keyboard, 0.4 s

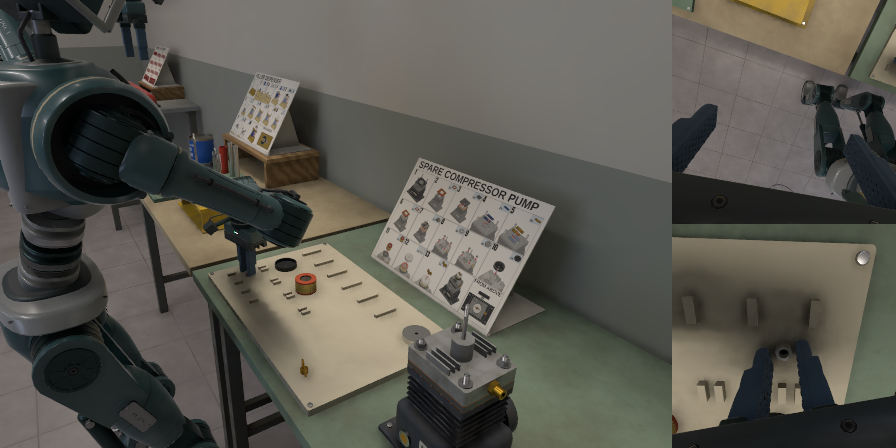R -221 585 1057, 0 100 -1, -72 1 69, 21. L -516 93 1309, 0 100 0, 60 0 -80, 110. Base. Camera 605, 0 40 92, 100 0 0

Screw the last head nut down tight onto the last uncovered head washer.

R> f7
